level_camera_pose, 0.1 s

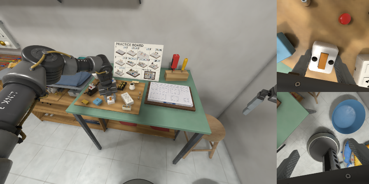R 404 284 171, 0 100 0, 76 0 -66, 110. L -196 548 508, 0 100 0, 96 0 29, 50. Base. Head 1 43. Camera 574, 0 69 73, 100 0 0
R601571293500600500576500434110 L451637377500600500596500529050 B500500500 E500500

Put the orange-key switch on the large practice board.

L451636377500600500596500529040
